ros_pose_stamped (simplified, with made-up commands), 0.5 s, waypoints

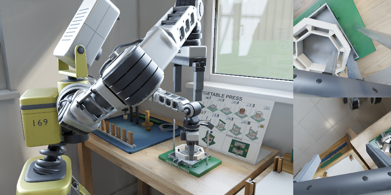R 330 -301 404, 0 0 -100, 0 100 0, 110. L 497 -16 55, 0 0 -100, -35 -94 0, 23. Base. Camera 42 -881 535, 28 93 -22, 96 -29 -2
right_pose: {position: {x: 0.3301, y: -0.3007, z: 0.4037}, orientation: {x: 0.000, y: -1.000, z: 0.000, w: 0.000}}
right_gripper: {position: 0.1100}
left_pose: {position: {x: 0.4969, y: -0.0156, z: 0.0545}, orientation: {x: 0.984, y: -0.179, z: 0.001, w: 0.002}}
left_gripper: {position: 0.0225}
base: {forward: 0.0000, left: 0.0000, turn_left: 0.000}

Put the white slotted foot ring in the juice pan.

right_pose: {position: {x: 0.3299, y: -0.3006, z: 0.4038}, orientation: {x: 0.000, y: -1.000, z: 0.000, w: 0.000}}
left_pose: {position: {x: 0.4978, y: -0.0159, z: 0.0401}, orientation: {x: 0.984, y: -0.180, z: 0.002, w: 0.001}}
left_gripper: {position: 0.0000}
